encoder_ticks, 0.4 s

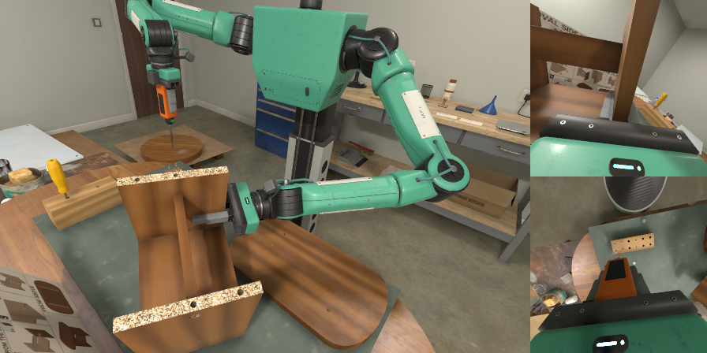R joints 111 61 -112 128 -84 82 -110, 443 -268 477, -1 -1 -100, 9 100 -1, 42. L joints 40 44 -65 100 -64 -17 -43, 689 122 391, 82 -57 2, -55 -77 31, 16. Torso joints 812. Base. Camera 987 480 772, -71 -46 -53, -58 81 6
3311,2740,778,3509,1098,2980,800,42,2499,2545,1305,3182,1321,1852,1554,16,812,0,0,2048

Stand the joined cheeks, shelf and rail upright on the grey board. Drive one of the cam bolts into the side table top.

3313,2743,779,3514,1098,2981,802,32,2483,2514,1248,3175,1256,1785,1455,0,813,0,0,2048
